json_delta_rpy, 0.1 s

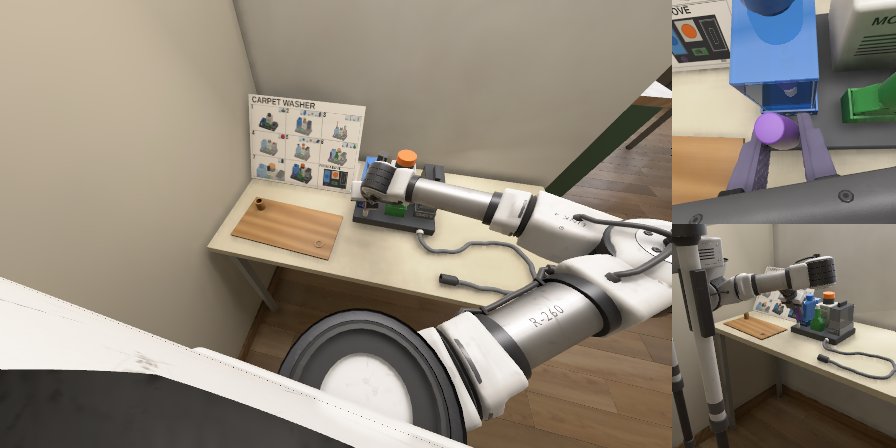R 730 63 878, 55 13 -82, 23 -97 0, 25. Base. Camera 241 21 1380, 58 17 -80, 28 -96 0

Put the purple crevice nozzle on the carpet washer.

{"arm": {"position": {"x": 0.5, "y": 0.1, "z": -5.1}, "grip": 0.20}}
